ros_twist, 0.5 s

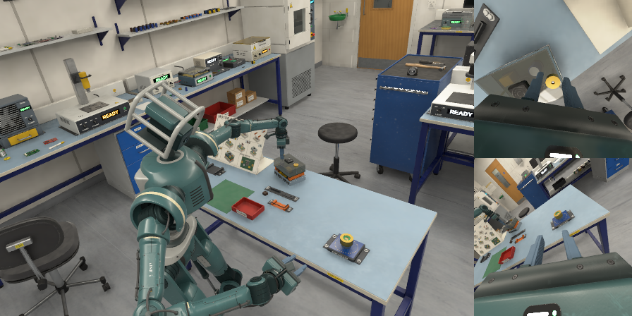R 495 -197 1013, 48 82 -31, 76 -56 -32, 36. L 353 715 896, -1 0 -100, -6 100 0, 38. Base. Camera 562 -984 1883, -24 84 -50, 97 21 -12

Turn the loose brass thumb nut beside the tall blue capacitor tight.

right_twist: {linear: {x: 0.000, y: 0.000, z: 0.000}, angular: {x: 0.00, y: 0.00, z: 0.00}}
right_gripper: {position: 0.036}
left_twist: {linear: {x: 0.000, y: 0.001, z: 0.000}, angular: {x: 0.02, y: 0.00, z: 2.03}}
left_gripper: {position: 0.038}
cmd_vel: {linear: {x: 0.000, y: 0.000}, angular: {z: 0.000}}
